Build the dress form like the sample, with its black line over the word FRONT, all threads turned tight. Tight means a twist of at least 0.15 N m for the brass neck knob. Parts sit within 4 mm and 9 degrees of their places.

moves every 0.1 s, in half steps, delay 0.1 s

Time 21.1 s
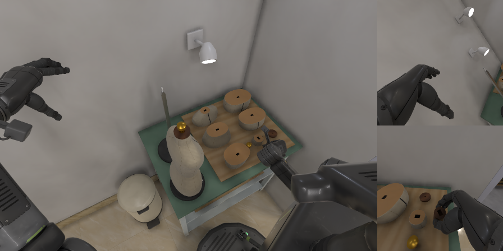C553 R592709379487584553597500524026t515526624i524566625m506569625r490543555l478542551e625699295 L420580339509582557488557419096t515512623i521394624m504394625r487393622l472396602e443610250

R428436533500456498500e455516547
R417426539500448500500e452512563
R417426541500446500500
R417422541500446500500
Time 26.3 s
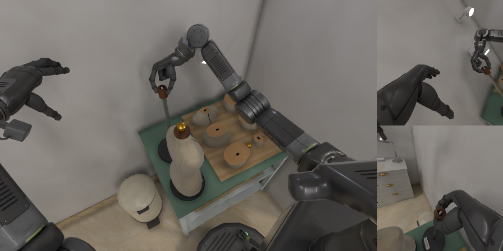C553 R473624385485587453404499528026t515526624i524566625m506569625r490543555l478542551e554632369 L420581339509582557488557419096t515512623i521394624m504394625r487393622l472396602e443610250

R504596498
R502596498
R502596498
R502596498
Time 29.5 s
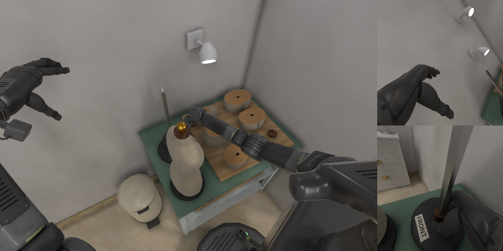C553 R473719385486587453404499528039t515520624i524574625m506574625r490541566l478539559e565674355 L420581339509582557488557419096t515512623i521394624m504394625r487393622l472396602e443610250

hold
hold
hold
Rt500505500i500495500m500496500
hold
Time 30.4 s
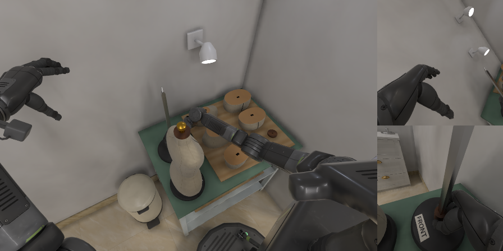C553 R473719385486587454404499528029t515525624i524567625m506571626r490541566l478539559e565675355 L420581339509582557488557419096t515512623i521394624m504394625r487393622l472396602e443610250

Rt501511498i499495499m500494498r500500499l501500499
Rt502520494i498491497m499488496r500500497l501500497
Rt502520494i498490497
Rt501519494i499490497m500488496r500500497
R502496500t501518495r500500497l500500498
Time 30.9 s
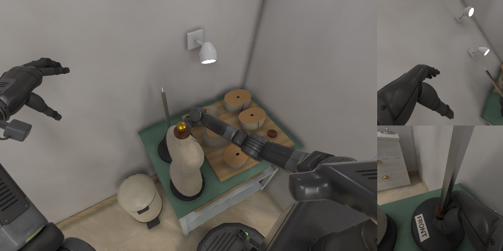C553 R473719385486587454404499527025t516528624i523566625m506570625r490540563l479539557e565675355 L420581339509582557488557419096t515512623i521394624m504394625r487393622l472396602e443610250

Rt501517495l500500498
Ri499491498r500500497l500501498
R502496502t500516495i499492498m499489497r499500497l501501498
R504496506t500515496m499490497l500501498
R505496508t500514496i499493498r500501498l500501498
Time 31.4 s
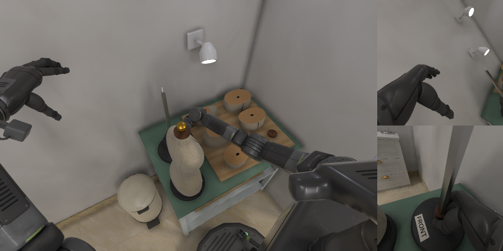C553 R473719385486587453404499527025t516528624i524565625m507570625r490540559l479540554e565675355 L420581339509582557488557419096t515512623i521394624m504394625r487393622l472396602e443610250

R507496512t500516496i498492498r500501498l500501498
R509496517t500517495m500489497
R509496517t499519494i498491497r500501499l500501499
Rt498517495
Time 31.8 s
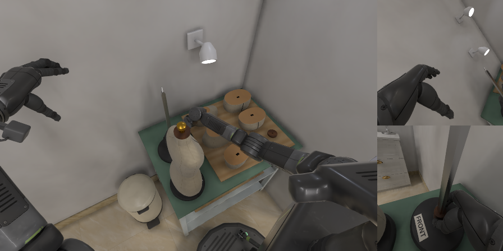C553 R473719385486587453404499527025t517527624i524566626m506570625r490541557l479541552e564674355 L420581339509582557488558419096t515512623i521394624m504394625r487393622l472396602e443610250

Rt497516495i498491497m499490497r500501499
Rt497515496i498492498m499491497r499501499
hold
R507496510t497514496
R506496504m500492497r500501500
R504496500t496513496
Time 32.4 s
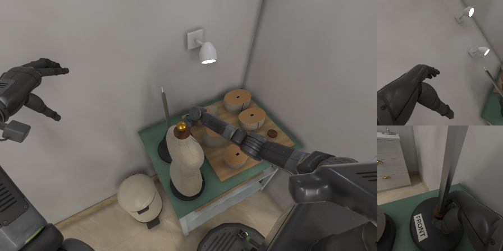C553 R473719386486587453404499527026t517527624i524567626m506569626r490543556l478542551e564674355 L420581339509582557488558419096t515512623i521394624m504394625r487393622l472396602e443610250

R502496496i499492498
R502496496
Rt498514496
Rt499516496m499490497
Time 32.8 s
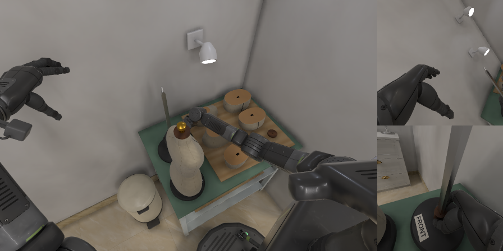C553 R473719385486587453404499528026t515527624i524566625m507570625r490543556l478542551e565675355 L420581339509582557487557419096t515512623i521394624m504394625r487393622l472396602e443610250

Ri498492498
hold
Rt500508498i499496499m500495499
Rt501500500i501500500m501500500
Rt500499500i501501500m501501500
Rt500498500i500502500m500502500
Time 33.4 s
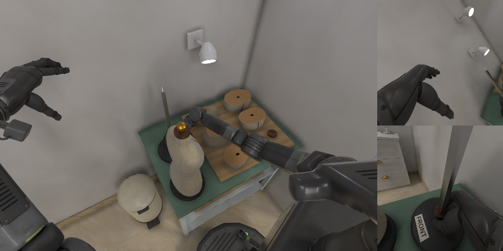C553 R473719385486587454404499528027t515527624i524566626m506571626r490543556l478542551e565675355 L420581339509582557488557419096t515512623i521394624m504394625r487393622l472396602e443610250

Rt499498500i500502500m500502500
Rt500497500i500503500m500503500
Rt500492500i500509500m500507500r500498503l501498502
Rt500487500i500514500m500512500r500497504l500499503
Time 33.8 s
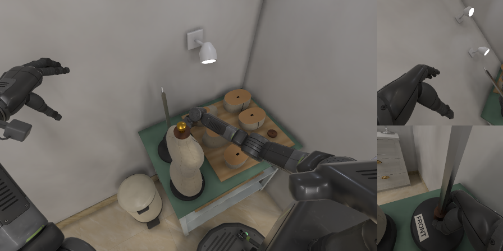C553 R473719385486587454404499528032t515524624i524569626m506573626r490543556l478542551e565674355 L420581339509582557488557419096t515512623i521394624m504394625r487393622l472396602e443610250

Rt500483500i499517499m500516499r500498507l501498505
Rt500481500i499518499m500517499l500499504
Rt500481500i499515500m500518500r500499503
Rt500483499i500517500m500517500r500500502l500500502
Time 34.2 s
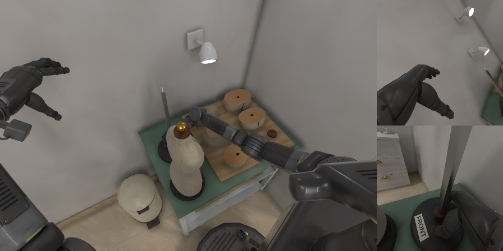C553 R473719385486587454404499528067t515507625i524587625m506590625r490540562l478540556e565674355 L420581339509582557488557419096t515512623i521394624m504394625r487393622l472396602e443610250

Rt500487498i500512499m500511500r500500502
Rr500500502l500500502
Ri500503499r500500502
Rl501500501
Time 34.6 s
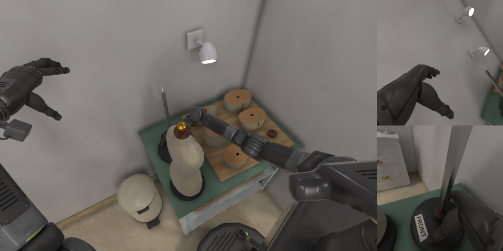C553 R473719385486587454404499528096t515489623i524604625m506606625r490540565l478540558e565675355 L420581339509582557488557419096t515512623i521394624m504394625r487393622l472396602e443610250

Ri500501500
Rl501499501
hold
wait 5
R504486506
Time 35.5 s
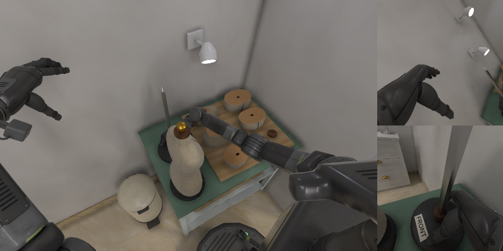C553 R473719385486587453404499528096t515488623i524606624m506606625r490540566l479539560e565675355 L420581339509582557488557419096t515512623i521394624m504394625r487393622l472396602e443610250

R509468523
R517450545
R528444564500502500500
R547448575500510500500
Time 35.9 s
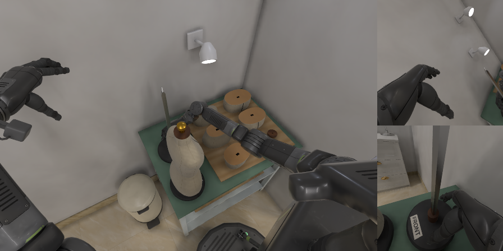C553 R475712391486587454404499528096t515488623i524606624m506606625r490540566l479539560e565671357 L420581339509582557488557419096t515512623i521394624m504394625r487393622l472396602e443610250

R573460573500520500500
R592472570500526500500
R600476567500528500500
R600476567502530500500
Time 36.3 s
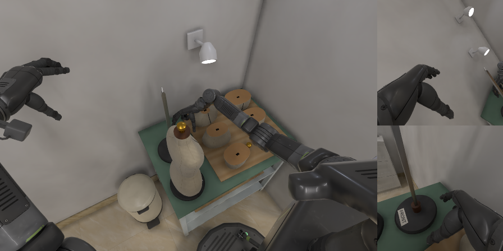C553 R490705407479587456409499541096t515488623i524606624m506606625r490540566l479539560e574669363 L420581339509582557488557419096t515512623i521394624m504394625r487393622l472396602e443610250

R598478564502530500500e581502513
R598478566500530500500
R598478566500530500500
R598478564502530500500
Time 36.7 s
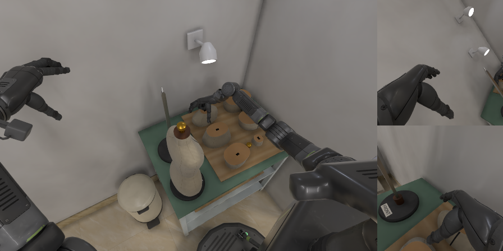C553 R511700422470588462420498560096t515488623i524606624m506606625r490540566l479539560e591670366 L420581339509582557488557419096t515512623i521394624m504394625r487393622l472396602e443610250

R598476564502530500500
R598476564500530500500
R598476564500532500500
R596478562502530500500 L500498496
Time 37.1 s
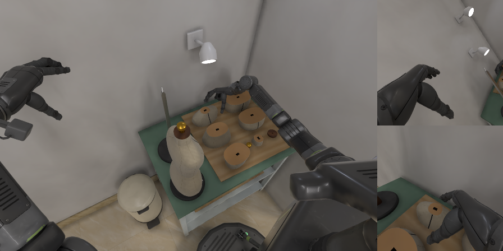C553 R531696436462588470435498576096t515488623i524606624m506606625r490540566l479539560e604668367 L420581339509582557487557419096t515512623i521394624m504394625r487393622l472396602e443610250

R596478564502530498500
R594478564502530498500
R596476564502530500500
R590492558502528500500
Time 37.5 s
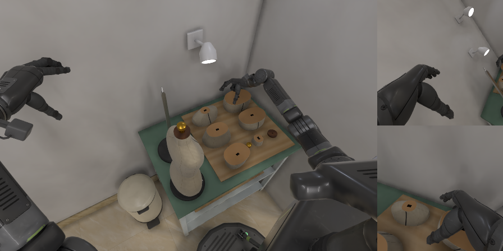C553 R551692451457588481454497589096t515488623i524606624m506606625r490540566l479539560e612664368 L420581339509582557487557419096t515512623i521394624m504394625r487393622l472396602e443610250

R583518553500526500500
R560542538500518500500
R529548518
R506538502502502498500
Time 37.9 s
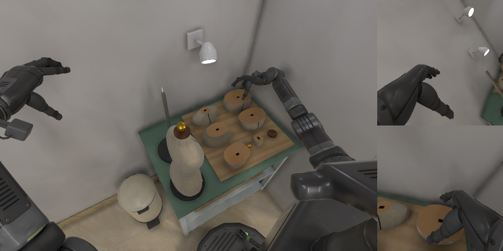C553 R566697461454588487468497595096t515488623i524606624m506606625r490540566l479539560e614661369 L420581339509582557487557419096t515512623i521394624m504394625r487393622l472396602e443610250

R500516498502502498500
hold
hold
hold
